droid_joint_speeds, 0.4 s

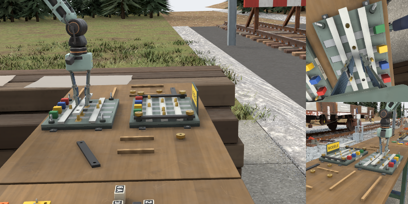R joints -61 44 -41 116 48 37 78, 417 195 71, 1 -1 -100, -100 1 -1, 23. Torso joints 438. Base. Camera 667 -1386 439, 2 97 -24, 100 -2 -2

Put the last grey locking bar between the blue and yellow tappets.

[0.04, 0.03, 0.05, 0.00, 0.04, -0.04, -0.04, 0.90, 0.000, 0.000, 0.000, 0.000]
